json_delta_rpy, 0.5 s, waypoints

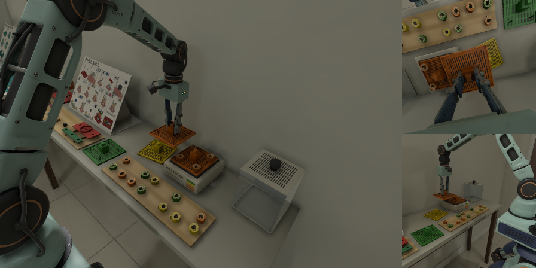R 559 126 969, 1 1 -100, -2 100 1, 29. Base. Camera 43 -376 1401, 69 49 -54, 62 -78 8

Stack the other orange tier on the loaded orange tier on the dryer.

{"arm": {"position": {"x": 2.3, "y": -106.5, "z": -0.4}, "rotation": {"roll": -0.4, "pitch": 0.0, "yaw": -0.8}, "grip": 0.15}, "base": {"forward": -0.1, "left": -0.2, "turn_left": 0.0}}
